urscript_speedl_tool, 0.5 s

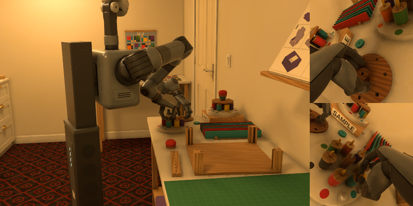R 72 490 1743, 8 100 -1, 99 -8 12, 0, tips 16 33 108, 24 52 109, 6 45 63, -14 43 56. L 168 535 1995, 0 100 0, -72 0 69, 44, tips 17 -17 123, 26 -77 124, 6 -77 124, -13 -40 66. Base. Camera 560, 0 22 98, 100 2 0

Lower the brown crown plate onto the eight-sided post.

speedl(in_tool([-0.054, 0.055, -0.157, 0.00, 0.00, 0.01]), a=5) # right
rq_move(235) # right
set_thumb([0.002, -0.007, 0.000]) # right
set_index([0.002, 0.019, 0.000]) # right
set_middle([0.000, -0.001, 0.012]) # right
set_ring([0.000, -0.001, 0.010]) # right
speedl(in_tool([0.000, 0.000, 0.000, 0.00, 0.00, 0.00]), a=5) # left
rq_move(138) # left
set_thumb([0.000, 0.000, 0.000]) # left
set_index([0.000, 0.000, 0.000]) # left
set_middle([0.000, 0.000, 0.000]) # left
set_ring([0.000, 0.000, 0.000]) # left
set_base([0.000, 0.000, 0.000])
